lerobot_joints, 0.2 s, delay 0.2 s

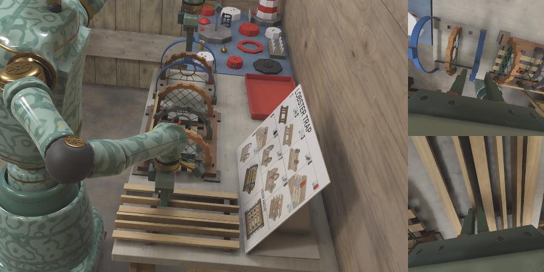R joints 110 61 -113 116 -120 87 30, 457 -291 36, -1 0 -100, 1 -100 0, 7. L joints 128 56 -101 110 -112 116 15, 478 271 221, 0 0 -100, 0 -100 0, 40. Torso joints 223. Base. Camera 506 -1212 956, 3 80 -60, 100 3 9
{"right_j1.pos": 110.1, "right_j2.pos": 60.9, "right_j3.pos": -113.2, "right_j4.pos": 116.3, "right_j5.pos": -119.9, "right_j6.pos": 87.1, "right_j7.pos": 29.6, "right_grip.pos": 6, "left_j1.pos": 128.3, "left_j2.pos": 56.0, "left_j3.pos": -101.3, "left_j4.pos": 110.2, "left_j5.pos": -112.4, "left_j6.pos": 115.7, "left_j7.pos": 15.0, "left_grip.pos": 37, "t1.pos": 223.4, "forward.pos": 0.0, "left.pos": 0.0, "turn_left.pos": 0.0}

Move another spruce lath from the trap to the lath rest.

{"right_j1.pos": 109.6, "right_j2.pos": 61.0, "right_j3.pos": -113.1, "right_j4.pos": 116.5, "right_j5.pos": -120.5, "right_j6.pos": 86.5, "right_j7.pos": 30.5, "right_grip.pos": 16, "left_j1.pos": 128.3, "left_j2.pos": 56.0, "left_j3.pos": -101.3, "left_j4.pos": 110.2, "left_j5.pos": -112.4, "left_j6.pos": 115.7, "left_j7.pos": 15.0, "left_grip.pos": 37, "t1.pos": 223.3, "forward.pos": 0.0, "left.pos": 0.0, "turn_left.pos": 0.0}
